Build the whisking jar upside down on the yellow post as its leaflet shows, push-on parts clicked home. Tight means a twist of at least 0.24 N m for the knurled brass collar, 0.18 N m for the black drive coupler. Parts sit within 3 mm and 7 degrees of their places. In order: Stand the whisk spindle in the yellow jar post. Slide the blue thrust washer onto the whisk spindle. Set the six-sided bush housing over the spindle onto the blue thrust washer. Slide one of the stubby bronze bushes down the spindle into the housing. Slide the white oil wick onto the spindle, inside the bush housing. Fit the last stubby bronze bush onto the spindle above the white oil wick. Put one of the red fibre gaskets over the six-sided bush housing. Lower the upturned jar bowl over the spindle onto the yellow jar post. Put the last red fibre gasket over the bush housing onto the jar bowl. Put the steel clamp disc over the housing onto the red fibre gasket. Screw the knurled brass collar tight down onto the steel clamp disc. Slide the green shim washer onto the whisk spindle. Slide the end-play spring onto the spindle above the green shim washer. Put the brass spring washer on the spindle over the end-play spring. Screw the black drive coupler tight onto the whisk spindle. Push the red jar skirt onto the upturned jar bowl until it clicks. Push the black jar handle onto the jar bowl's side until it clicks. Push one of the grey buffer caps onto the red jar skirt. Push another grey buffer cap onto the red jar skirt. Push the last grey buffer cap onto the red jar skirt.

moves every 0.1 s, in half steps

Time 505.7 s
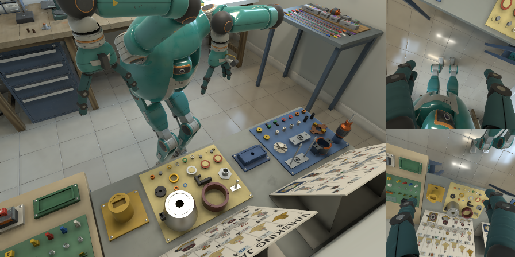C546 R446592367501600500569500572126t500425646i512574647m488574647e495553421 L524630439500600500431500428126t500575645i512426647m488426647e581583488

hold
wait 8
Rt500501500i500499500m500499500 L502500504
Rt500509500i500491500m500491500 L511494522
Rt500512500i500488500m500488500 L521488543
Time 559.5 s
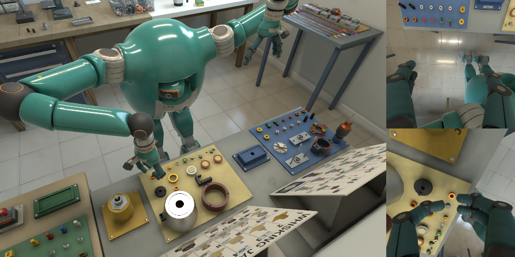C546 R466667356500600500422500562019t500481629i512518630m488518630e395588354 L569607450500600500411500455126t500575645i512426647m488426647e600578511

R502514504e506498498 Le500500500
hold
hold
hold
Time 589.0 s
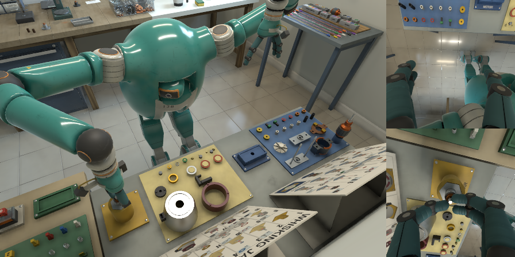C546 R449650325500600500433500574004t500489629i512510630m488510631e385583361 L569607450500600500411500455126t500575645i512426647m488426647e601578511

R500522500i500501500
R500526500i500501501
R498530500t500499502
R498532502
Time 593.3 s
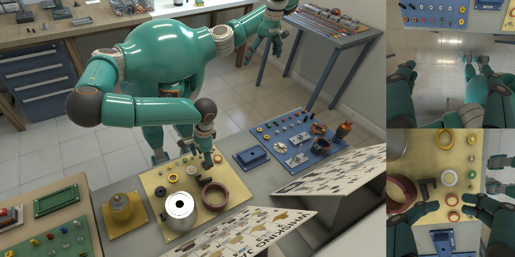C546 R511663368499600500461500592037t500472629i512526631m488526630e440585349 L569607450500600500411500455126t500575645i512426647m488426647e601578511

R531532523500504498500e538522503
R512520508500502498500e516510502
R502508502e502502500
R500500500
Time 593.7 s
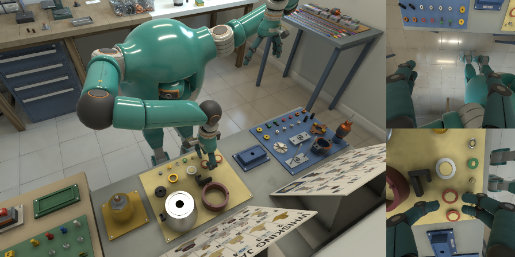C546 R514667370500600500462500593037t500472629i512526631m488526630e446588349 L569607450500600500411500455126t500575645i512426647m488426647e601578511

hold
hold
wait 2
R502514498500490500500
R506528496500482500500
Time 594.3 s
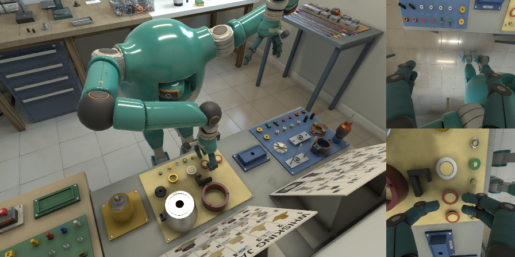C546 R514669370500600500458500591037t500472629i512526631m488526630e446589349 L569607450500600500411500455126t500575645i512426647m488426647e601578511

R504534496
R500530500500496500500
R500518500
hold
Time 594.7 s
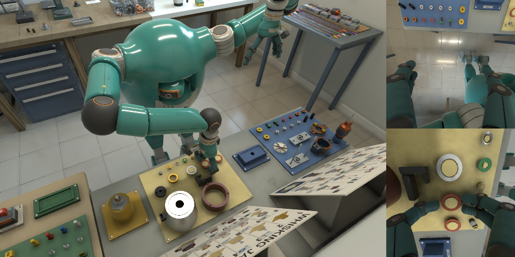C546 R514674369500600500454500589037t500472629i512526631m488526630e447592349 L569607450500600500411500455126t500575645i512426647m488426647e601578511

hold
Rt500506500i500496500m500496500
Rt500507500i500495500m500495500
Ri500495500
Ri500495500m500495500
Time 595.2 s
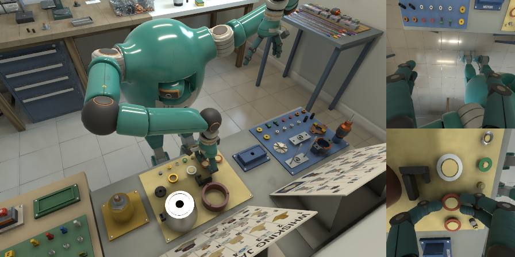C546 R514674369500600500454500589029t500477629i512523631m488523630e447592349 L569607450500600500411500455126t500575645i512426647m488426647e601578511

Rt500498500i500499500m500499500
Rt500500499i500498499m500499499
Rt500501498m500499499
Rt500503499i500497499m500497499
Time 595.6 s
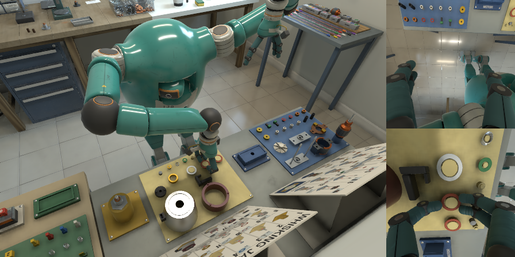C546 R514674369500600500454500589027t500477629i512521630m488521630e447592349 L569607450500600500411500455126t500575645i512426647m488426647e601578511

hold
hold
R500492500
R496480498
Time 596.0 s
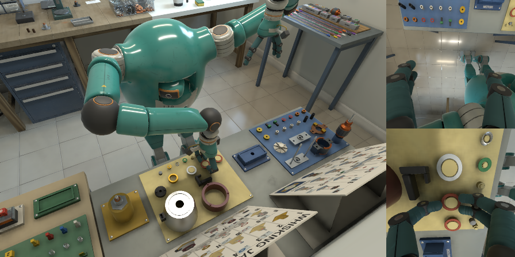C546 R514673369500600500454500589027t500477629i512521630m488521630e447592349 L569607450500600500411500455126t500575645i512426647m488426647e601578511

R480466487i500497499
R459458471
R439458456
R425460446t500504498m500497499
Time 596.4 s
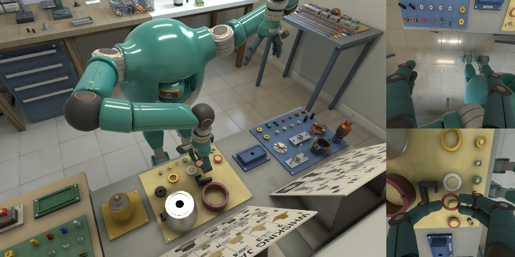C546 R506665364500600500454500589026t500477630i512520630m488520630e436588348 L569607450500600500411500455126t500575645i512426647m488426647e601578511

R418462442
R416464442e408476508
R416464442
R418464442500500502500
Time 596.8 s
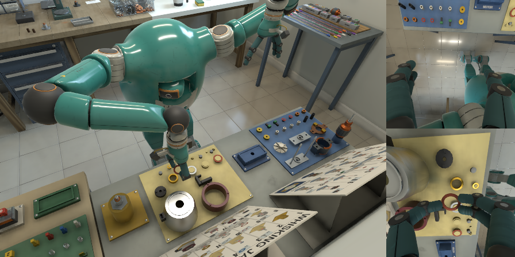C546 R488657352501600500454500589026t500477629i512520630m488520630e415583349 L569607450500600500411500455126t500575645i512426647m488426647e601578511

R418464440
R416464440
R416466442
R418466442
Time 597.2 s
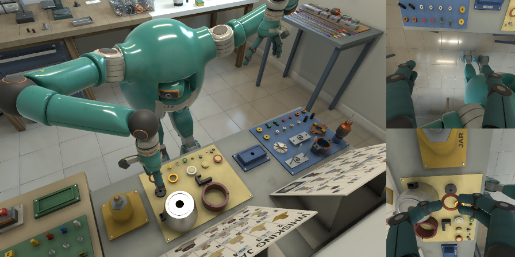C546 R470649339500600500454500589026t500477629i512520630m488520630e398582354 L569607450500600500411500455126t500575645i512426647m488426647e601578511

R418466442
R418470442e449492529
R425488446
R435508454
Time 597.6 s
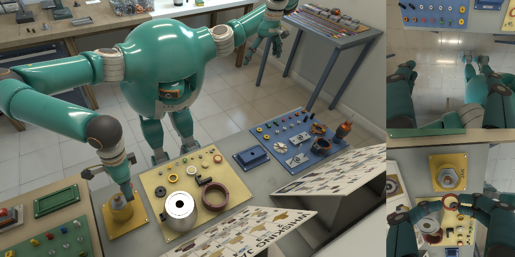C546 R453644328501600500454500589026t500477629i512520630m488520630e386581360 L569607450500600500411500455126t500575645i512426647m488426647e601578511

R459530471
R486538488
R500528500
R502510502
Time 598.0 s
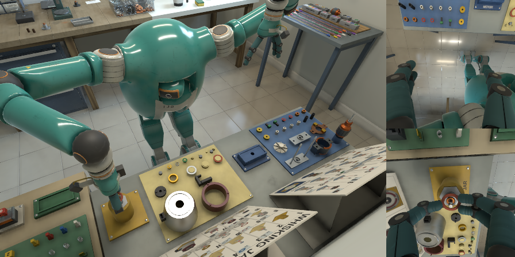C546 R447650324500600500454500589026t500477629i512520630m488520630e384583361 L569607450500600500411500455126t500575645i512426647m488426647e601578511

hold
R500500500
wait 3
R502502498504500502500
R502502496508500504500
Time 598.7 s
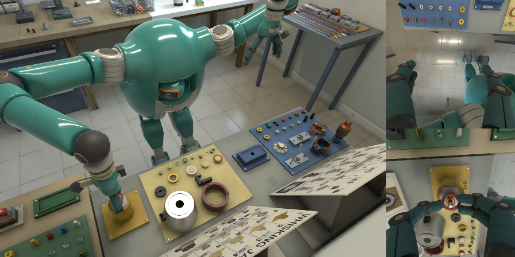C546 R447650324500600501454499589026t500477629i512520630m488520630e384584361 L569607450500600500411500455126t500575645i512426647m488426647e601578511

R502504496512500506500
R500504498514500506500
hold
R500502500502500502500
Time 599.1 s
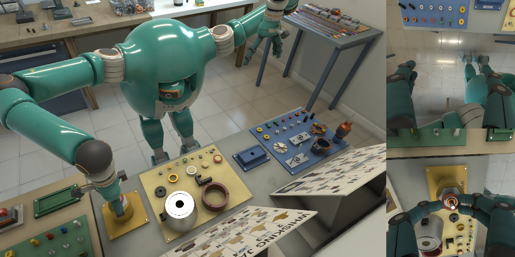C546 R447651323496600509454490589026t500477629i512520630m488520630e388584358 L569607450500600500411500455126t500575645i512426647m488426647e601578511

R498500502500500502500
R498500504
R498500504494500498500
R500502502490500494500
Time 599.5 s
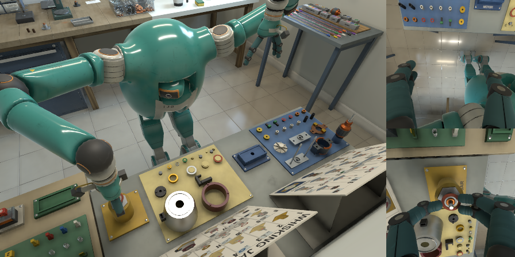C546 R447651324495600509454490588026t500477629i512520630m488520630e387584359 L569607450500600500411500455126t500575645i512426647m488426647e601578511

R498502502486500492500
R500502500486500490500
R500502500488500492500
R500504500490500494500
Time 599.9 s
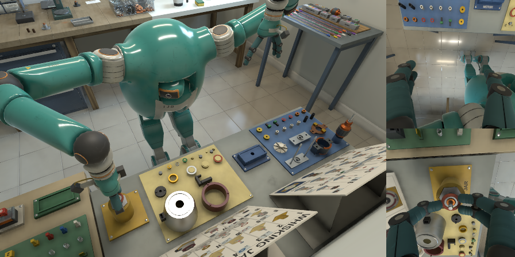C546 R447651324502600498454503589026t500477629i512520630m488520630e383584362 L569607450500600500411500455126t500575645i512426647m488426647e601578511

hold
R500502498
hold
hold
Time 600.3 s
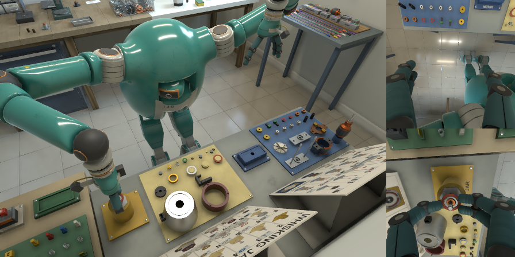C546 R447652324503600495454505589026t500477629i512520630m488520630e382584362 L569607450500600500411500455126t500575645i512426647m488426647e601578511

hold
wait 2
R500510500t500505497i500497500
R500518500
R500526500
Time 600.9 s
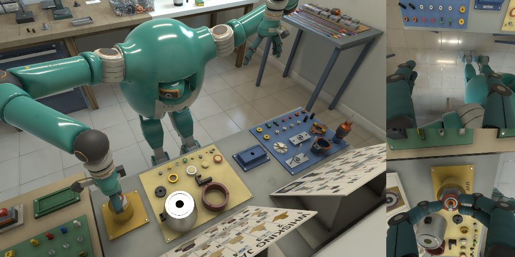C546 R447652324503600495455506589026t500477628i512520630m488521630e382584362 L569607450500600500411500455126t500575645i512426647m488426647e601578511

R500530500t500504499i500498501m500497500
R500534502t500503500
R500534502
R500528502
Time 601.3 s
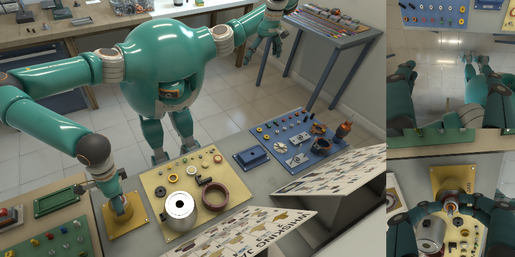C546 R447656324503600495455506589026t500478627i512521630m488521630e382585362 L569607450500600500411500455126t500575645i512426647m488426647e601578511

hold
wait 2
R500508500
R500500500t500502501i500498500
R500500500t500501500i500499500m500499500
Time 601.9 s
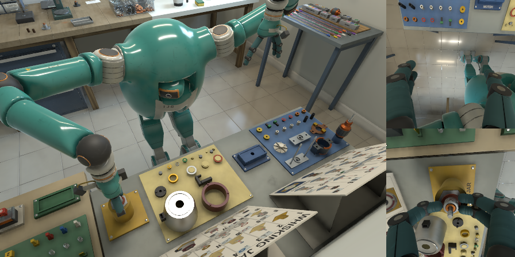C546 R447656324503600495455505589026t500478628i512521631m488521631e382585362 L569607450500600500411500455126t500575645i512426647m488426647e601578511

Rt500499499i500501499m500501499
Rt500497499i500502499m500502499
Rt500496500i500504499m500504499
Ri500504500m500504500
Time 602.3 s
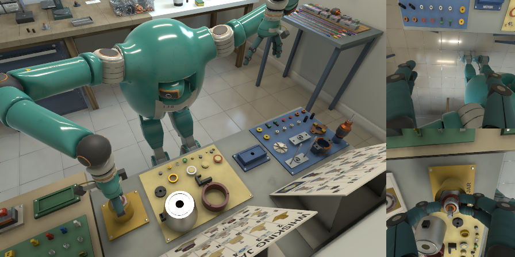C546 R447656324503600495454505589030t500475627i512522630m488523630e382585362 L569607450500600500411500455126t500575645i512426647m488426647e601578511

hold
Rt500499501i500503501
Rm500502500
Rt500499501
Ri500501500
Ri500501500
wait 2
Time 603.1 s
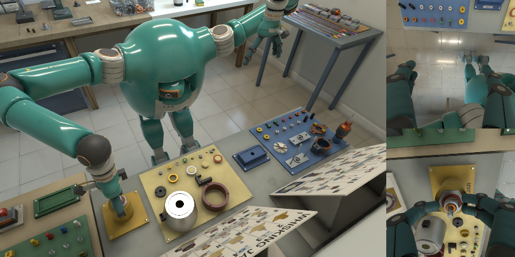C546 R447656324503600495454505589037t500473629i512526630m488527630e382585362 L569607450500600500411500455126t500575645i512426647m488426647e601578511

R500478500
R500456500t500496500i500505500m500504500e500482506
R502440500t500492506i500513510m500512510
R510442500t500486514i500519516m500519516
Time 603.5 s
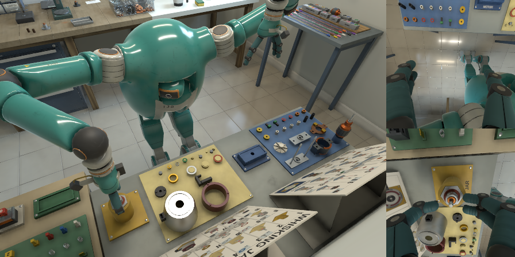C546 R447650324503600495454505589040t500471629i512528631m488528630e382583363 L569607450500600500411500455126t500575645i512426647m488426647e601578511

R542462501t500475516i500523514m500523514
R576484502502500502500t500476510i500515506
R596502501504500502500i500512502m500512502
R600510501504500502500
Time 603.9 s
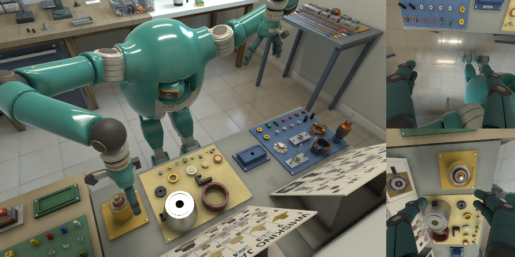C546 R461643324502600497454504589094t500443646i512553646m488554646e393581357 L569607450500600500411500455126t500575645i512426647m488426647e601578511

R598514501t500498500e589498466
R598512501502500502500
R598512503
R592516504502500500500
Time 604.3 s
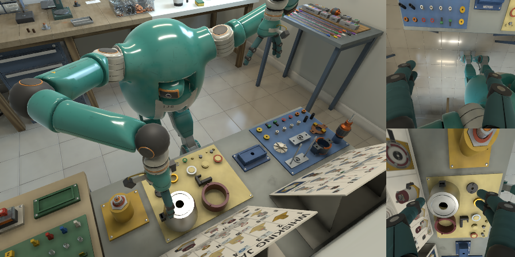C546 R482646324500600499454501589100t500441646i512558647m488557647e413582350 L569607450500600500411500455126t500575645i512426647m488426647e601578511

R566522500502500500500
R536526501
R512520500
hold
